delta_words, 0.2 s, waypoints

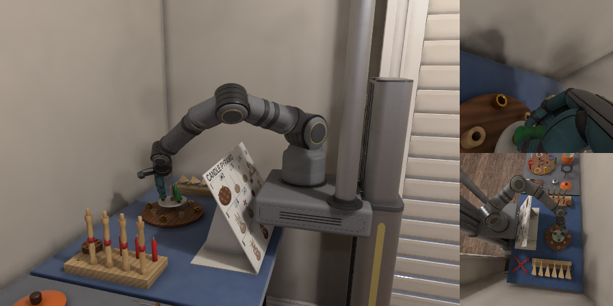R -244 448 1161, 10 99 10, -33 -6 94, 13, tips 13 25 104, 20 51 105, 5 51 106. Base. Camera 537, 0 25 97, 100 0 0

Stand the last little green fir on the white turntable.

R left 2 down 10 near 2 tipaway 3 tipright 3 close 13t501521492i499492497m499485492 B500500500
